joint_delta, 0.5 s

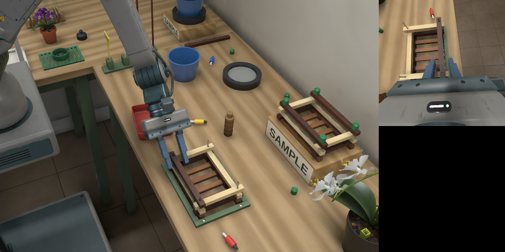R joints 22 37 -4 126 -92 35 -27, 417 -321 63, -1 -66 -75, -100 3 -1, 33. Torso joints 538. Base. Camera 129 -933 828, 34 64 -69, 89 -46 1

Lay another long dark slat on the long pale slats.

R484441522484587513373550 B500500500
